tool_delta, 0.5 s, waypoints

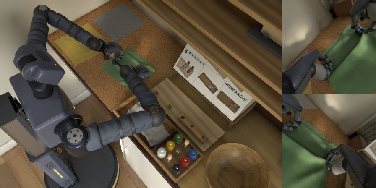R -11 1318 871, 2 100 2, 64 -3 77, 3, tips 16 42 121, 23 60 124, 6 59 124, -9 40 63, -21 39 57. L -143 1320 1011, 5 100 3, -86 5 -50, 0, tips 16 -48 119, 23 -57 123, 6 -57 122, -9 -40 62, -21 -39 56. Base. Camera 1332, 0 87 50, 100 0 0

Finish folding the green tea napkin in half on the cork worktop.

R500505501498500500497t502515494i499491497m500492497r500500496l501501496 L499496501504500500505t499510505i501500503m500500503r500500505l500500504 B500500500
